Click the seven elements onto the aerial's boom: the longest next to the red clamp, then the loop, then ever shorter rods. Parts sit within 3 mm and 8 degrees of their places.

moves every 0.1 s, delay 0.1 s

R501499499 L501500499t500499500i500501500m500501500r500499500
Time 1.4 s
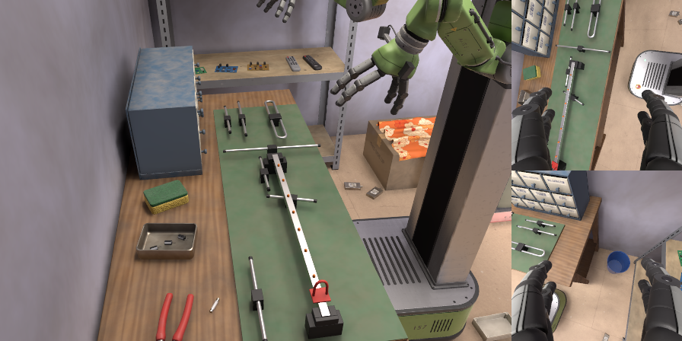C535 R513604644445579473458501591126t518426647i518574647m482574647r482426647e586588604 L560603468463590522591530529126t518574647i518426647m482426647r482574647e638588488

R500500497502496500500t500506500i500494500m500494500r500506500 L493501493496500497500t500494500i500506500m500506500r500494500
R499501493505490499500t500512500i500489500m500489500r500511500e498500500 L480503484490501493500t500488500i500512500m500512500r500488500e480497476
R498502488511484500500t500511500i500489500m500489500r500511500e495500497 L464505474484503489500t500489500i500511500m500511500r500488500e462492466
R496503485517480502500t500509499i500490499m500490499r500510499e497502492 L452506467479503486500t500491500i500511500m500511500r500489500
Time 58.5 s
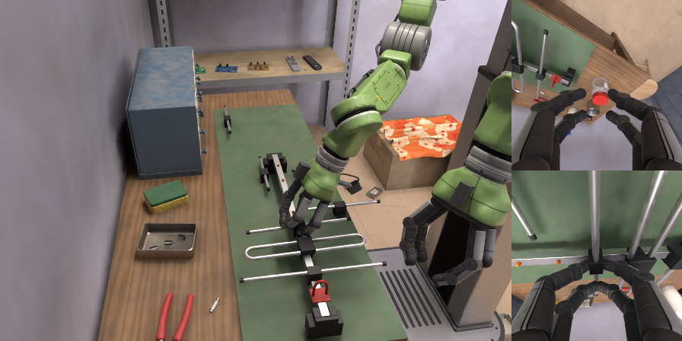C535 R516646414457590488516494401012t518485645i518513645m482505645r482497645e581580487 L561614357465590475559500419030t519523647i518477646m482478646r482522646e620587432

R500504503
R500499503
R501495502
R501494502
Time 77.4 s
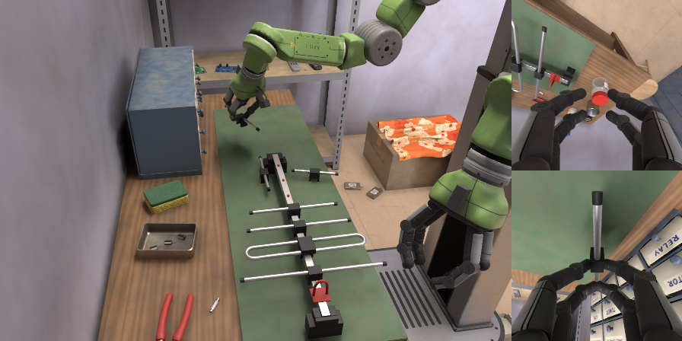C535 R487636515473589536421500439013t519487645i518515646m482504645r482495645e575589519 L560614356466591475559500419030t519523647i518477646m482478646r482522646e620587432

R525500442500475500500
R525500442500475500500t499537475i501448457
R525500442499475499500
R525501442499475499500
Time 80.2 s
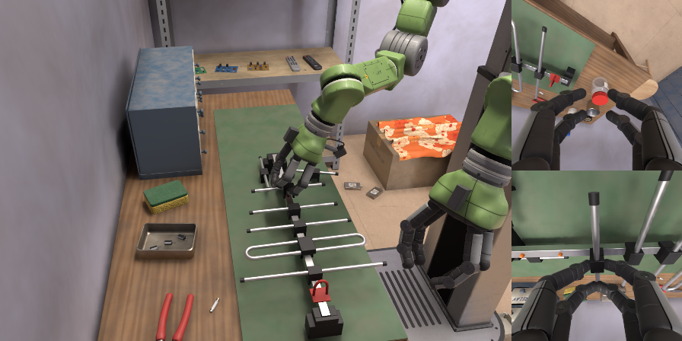C535 R513643443456589493514499401013t518487645i518515646m482504645r482495645e588591507 L560614356466591475559500419030t519523647i518477646m482478646r482522646e620587432

R500513500
R499514501
R498517501t501537474i500449459
R498517502
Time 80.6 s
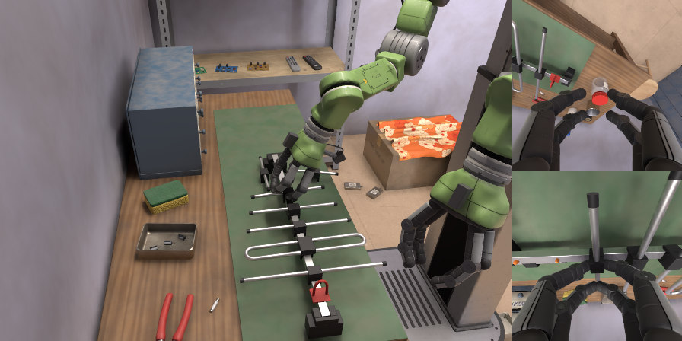C535 R512646442455589493513499401012t518487645i518515645m482504645r482495645e588591507 L561614356465590475559500419030t519523647i518477646m482478646r482522646e620587432

hold
R500510502
R501503503i500450461
R501499503
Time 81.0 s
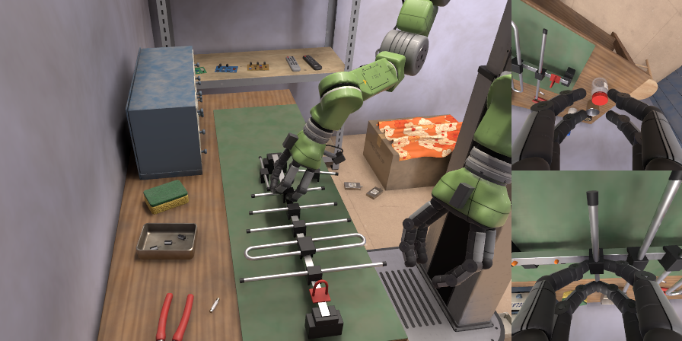C535 R512646442456589493514498401012t518486645i518514644m482504645r482495645e588591507 L561614356465590475559500419030t519523647i518477646m482478646r482522646e620587432

R502495503
R502494503
hold
hold
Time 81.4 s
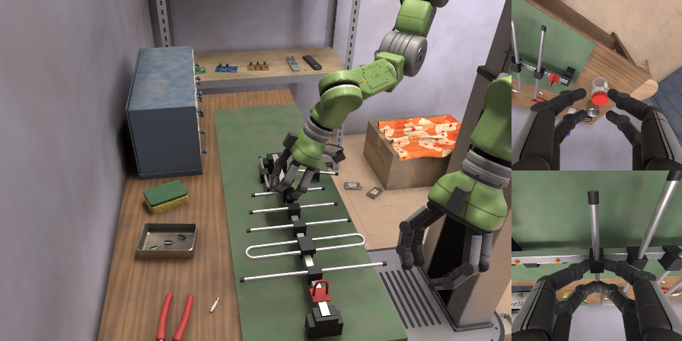C535 R513645442456590493514499401013t519486645i518515645m482504645r482495645e588592507 L560614355466591475559500419030t519523647i518477646m482478646r482522646e620587432

hold
hold
hold
R501498502t500521490i500469485m500471482r500529482
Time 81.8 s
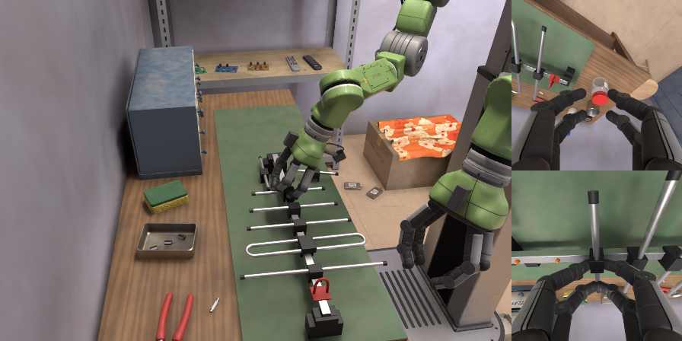C535 R513645442456589493514499401013t519486645i518515645m482504645r482495645e589592508 L560614356466591475559500419030t519523647i518477646m482478646r482522646e620587432

R501499502t500501500i500499500m500499500r500501500
Rt500499500i500501500m500501500r500499500
R500499502t500499499r500499499
Rt500498499i500500499m500501499r500499499
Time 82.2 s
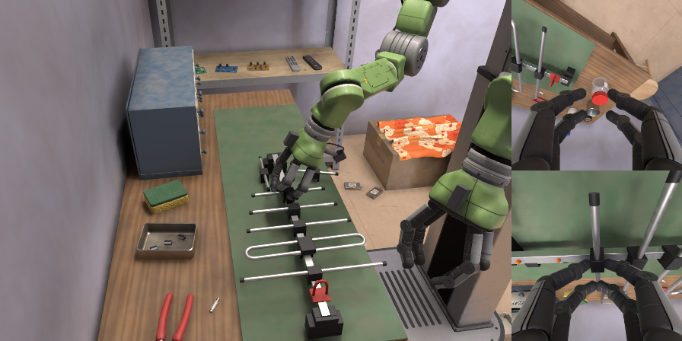C535 R513645443456589493514499401018t519485646i518518646m482507646r482493646e589592508 L560614356466591475559500419030t519523647i518477646m482478646r482522646e620587432

Rt500497500i500500499m500501499r500499499
Rt500492501i500506500m500511500r500489500
R501497501t500499502i500502501m500509501r500491501
R500488505499504498500t500501501i500497500m500503500r500497500
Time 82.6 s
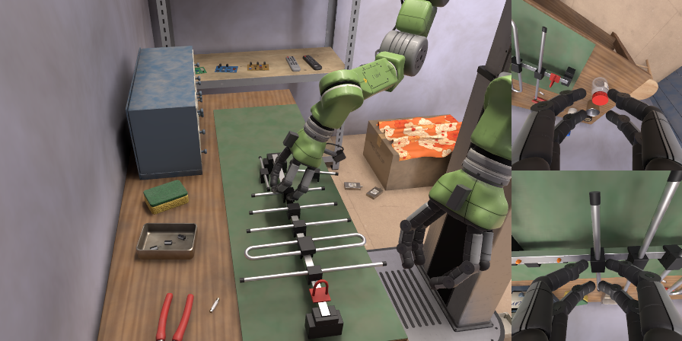C535 R513645443456589493513499401026t519479646i518522646m482512645r482487645e589592507 L560614356466591475559500419030t519523647i518477646m482478646r482522646e620587432

R498480511498509496500t500512496i500482494m500486494r500515494
R494482521497516492500t500501500i500500501m500502501r500499501
R492488529495522488500t500505498i500493498m500495498r500505498
R490494533494526486500t500497502i500504502m500509503r500491503
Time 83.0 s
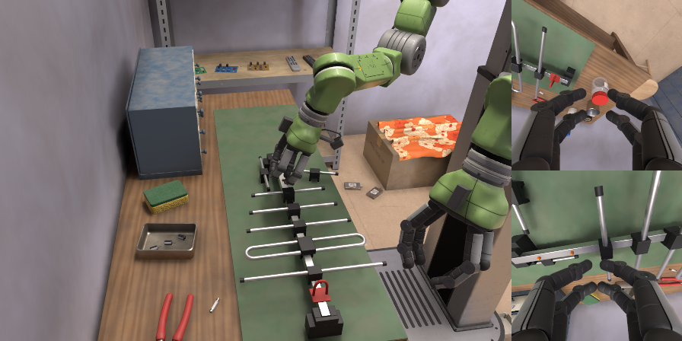C535 R511639449462593496497495400013t519485645i518514645m482510645r482490644e587591508 L560614356466591475559500419030t519523647i518477646m482478646r482522646e620587432

R490498534495528486500i500502501
R490501535495529487500
R490501535495529488500
R490500535496529490500
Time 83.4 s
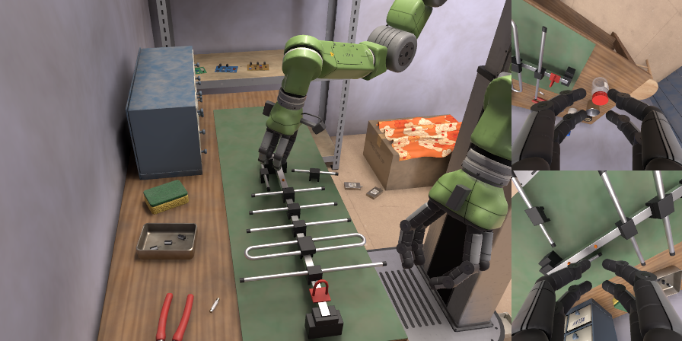C535 R508638463480598499456490411017t519484646i518516646m482516646r482484646e581589510 L560614356466591475559500419030t519523647i518477646m482478646r482522646e620587432

R490500536497530491500
R490501537497531492500
R490501537498531494500
R490502537499531495500
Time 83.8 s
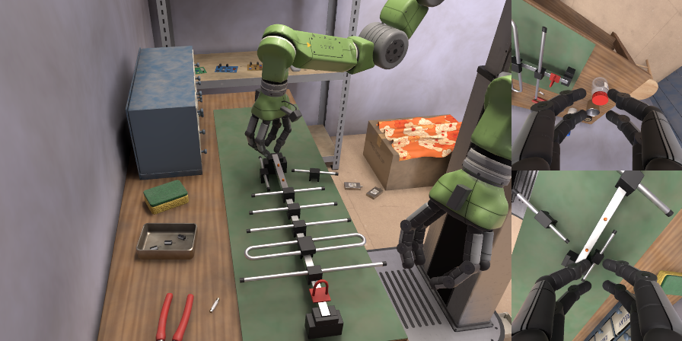C535 R504639478492600499421494439017t519484646i518517646m482516646r482484646e577589513 L560614356466591475559500419030t519523647i518477646m482478646r482522646e620587432

R491502536500530495500
R492505532500526496500
R493508526500522497500
R496511518500515498500
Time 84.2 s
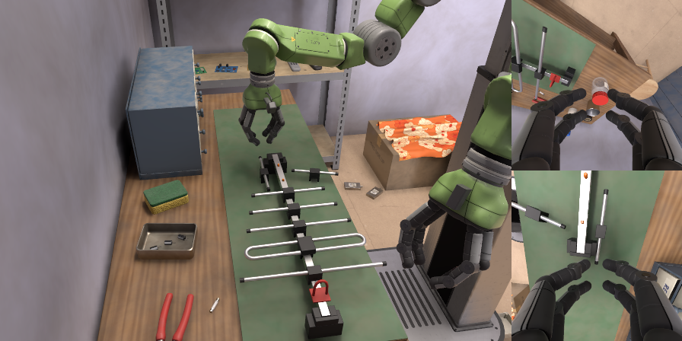C535 R501641492499600500403499475017t519484646i518517646m482516646r482484646e574588517 L560614356466591475559500419030t519523647i518477646m482478646r482522646e620587432

R498511510500508499500
R500508504
hold
hold
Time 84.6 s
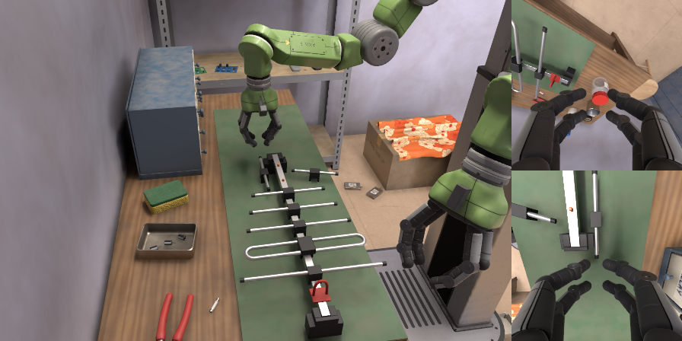C535 R500645496501600500401501486017t519484646i518517646m482516646r482484646e573589519 L560614356466591475559500419030t519523647i518477646m482478646r482522646e620587432

hold
hold
R501510500
R501520499500501501500
R502524500
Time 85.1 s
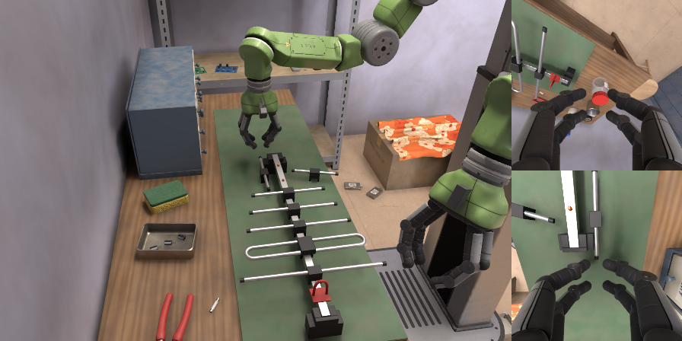C535 R500646495500600500401500485017t519484646i518517646m482516646r482484646e573589519 L560614356466591475559500419030t519523647i518477646m482478646r482522646e620587432

R501521500
R501517500
R500511500
R501506501
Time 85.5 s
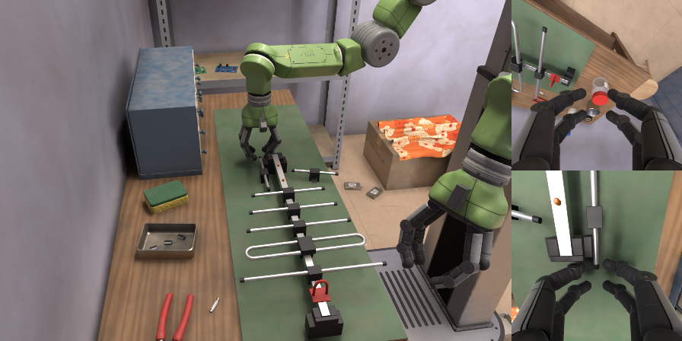C535 R500656495500600500401500486017t519484646i518517646m482516646r482484646e574590519 L560614356466591475559500419030t519523647i518477646m482478646r482522646e620587432

hold
hold
Rt500502500i500498500m500498500r500502500
Rt500504500i500496500m500496500r500504500
Rm500495500
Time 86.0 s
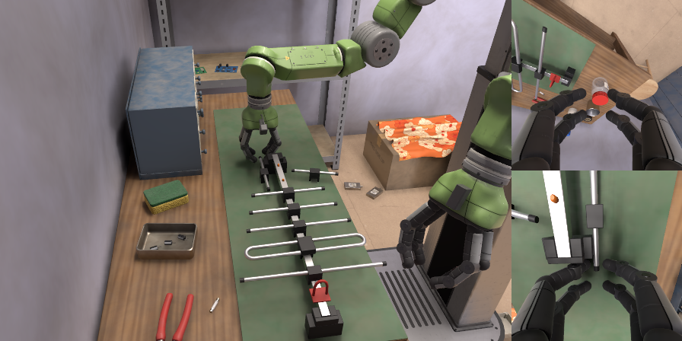C535 R500657495500600500401500486016t519484646i518516646m482516646r482484646e574590519 L560614356466591475559500419030t519523647i518477646m482478646r482522646e620587432

Rt500504500i500496500m500495500r500504500
Rt500504500i500496500m500495500r500504500
Rt500504500i500496500m500495500r500504500
Rt500502500i500498500m500495500r500504500
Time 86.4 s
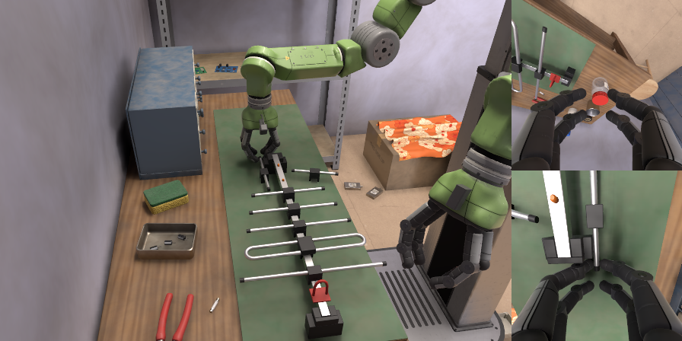C535 R500657495500600500401500486007t519489646i518512646m482510647r482488646e574590519 L560614356466591475559500419030t519523647i518477646m482478646r482522646e620587432

Rt500499500i500501500m500495500r500504500
Rr500504500
Rt500502499i500497499m500498499r500501499
Rt500506498i500491497m500493497r500506497
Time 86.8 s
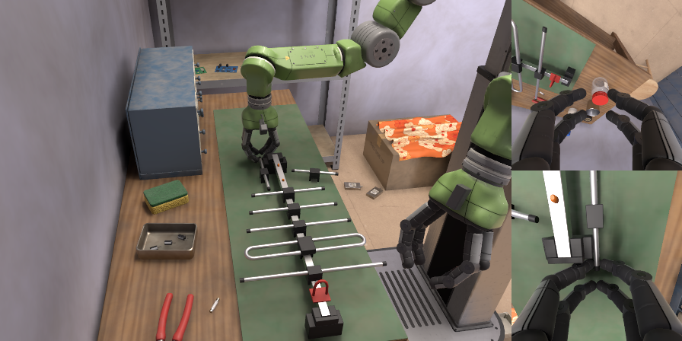C535 R500657495500600500401500486008t519489647i518512647m482506647r482492647e574590519 L560614356466591475559500419030t519523647i518477646m482478646r482522646e620587432

Rt500509497i500487495m500489494r500511495
Rt500510496i500486494m500487493r500512494
Rm500488494r500512494
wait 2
R495499499500495500500
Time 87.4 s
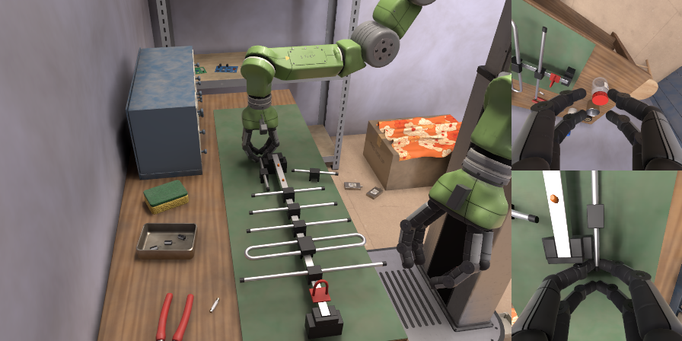C535 R500657495500600500401500486003t519491646i518510646m482504646r482493646e574590519 L560614356466591475559500419030t519523647i518477646m482478646r482522646e620587432

R488499496500490500500
R484499495500487500500
R484499495500487500500
R484499495500487500500
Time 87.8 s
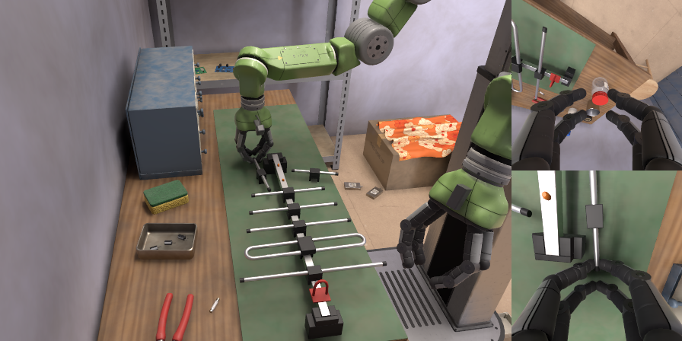C535 R495657494500600500404500473003t519491646i518510646m482504646r482493646e569587518 L560614356466591475559500419030t519523647i518477646m482478646r482522646e620587432

R484498495499487500500
R484498494499487501500
R485499494500488501500
R488499494500489500500
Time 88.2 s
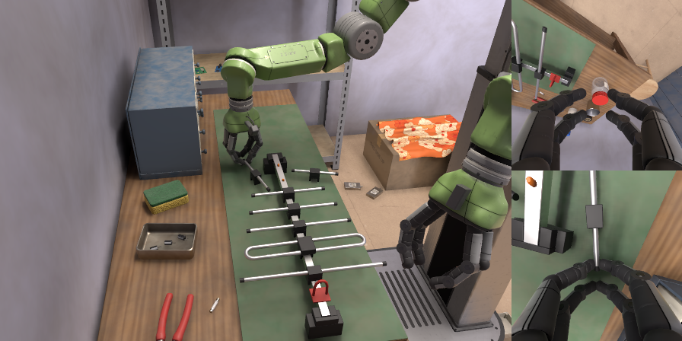C535 R488657491500600500411500455003t519491646i518510646m482504646r482493646e562583515 L560614356466591475559500419030t519523647i518477646m482478646r482522646e620587432

R490499496500491500500
R495499498500495501500
hold
R501499500
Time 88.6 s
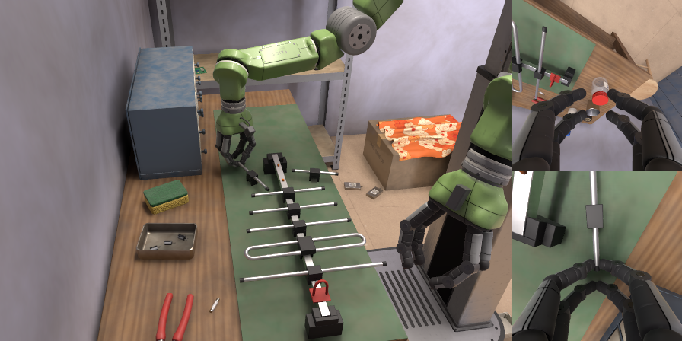C535 R484657490500600500416500446003t519491646i518510646m482504646r482493646e557579513 L560614356466591475559500419030t519523647i518477646m482478646r482522646e620587432

R501499501500500500500
hold
hold
hold
R500500500t500504498i500493497m500494497r500506497
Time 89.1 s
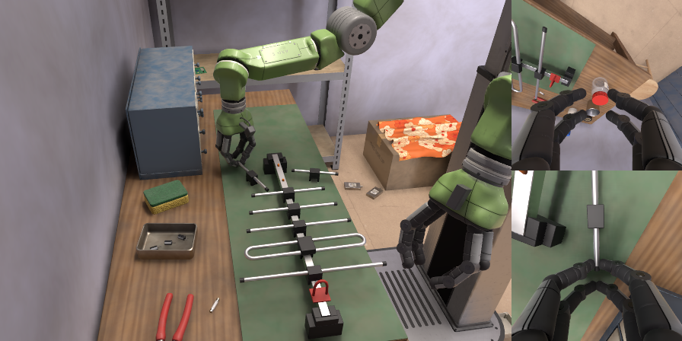C535 R484657490500600500416500446003t519491646i518510646m482504646r482493646e557579513 L560614356466591475559500419030t519523647i518477646m482478646r482522646e620587432

Rt500501500i500499500m500499500r500501500
R501500501t500499500i500501500m500501500r500499500
Rt500498500i500502500m500501500r500499500
Rt500498500i500502500m500502500r500498500
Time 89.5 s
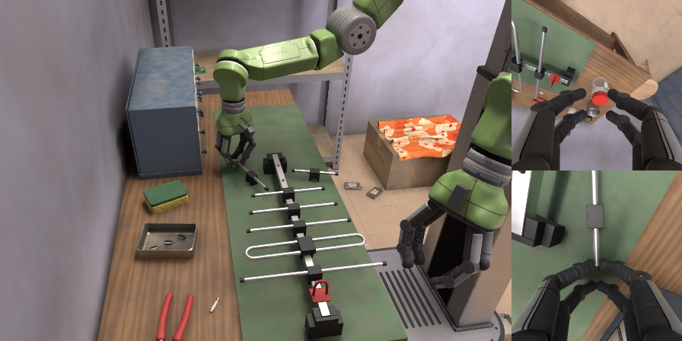C535 R484657490500600500416500446006t519490647i518512647m482506646r482492646e556579513 L560614356466591475559500419030t519523647i518477646m482478646r482522646e620587432

R501497500t500501500i500499500m500499500r500501500
R503486497502500501500t500496500i500504500m500506500r500495500
R507475492504500503500t500490500i500510500m500514500r500489500
R513471484509500507500t500489500i500510500m500515500r500487500
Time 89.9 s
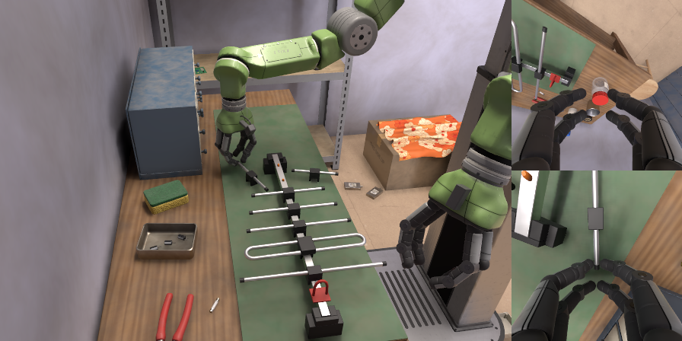C535 R485653489499600502416500446011t519487647i518514647m482509646r482489646e557580513 L560614356466591475559500419030t519523647i518477646m482478646r482522646e620587432

R517473479513500509500m500511500
R517478477514500509500
R516484479513500508500
R516489479513500509500
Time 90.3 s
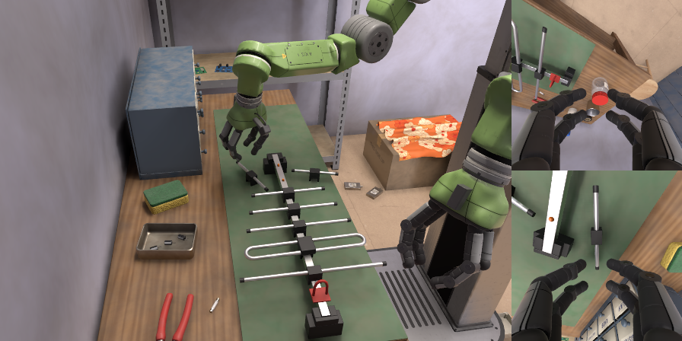C535 R490643480487597519416499446029t519478647i518523647m482522646r482478646e565582507 L560614356466591475559500419030t519523647i518477646m482478646r482522646e620587432

R515493480513500509500m500501500
R511499486510500507500
R506505493506500504500
hold
